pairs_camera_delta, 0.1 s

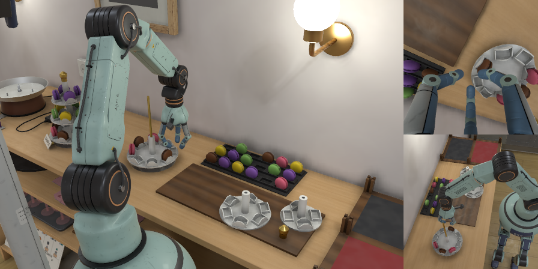R -89 29 1426, 1 86 50, -80 -29 52, 32, tips 0 -24 147, 21 12 146, -21 12 147. Base. Camera 1656, -1 -88 -48

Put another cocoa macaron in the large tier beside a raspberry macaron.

position x=+50 y=+0 z=+0 rotation rx=+0.2 ry=-3.6 rz=-3.5 grip=+1 thumb thumb_x=+0 thumb_y=+1 thumb_z=+0 index index_x=+0 index_y=+0 index_z=+0 middle middle_x=-1 middle_y=+0 middle_z=+0 | base forward=+0 left=+0 turn_left=+0.0
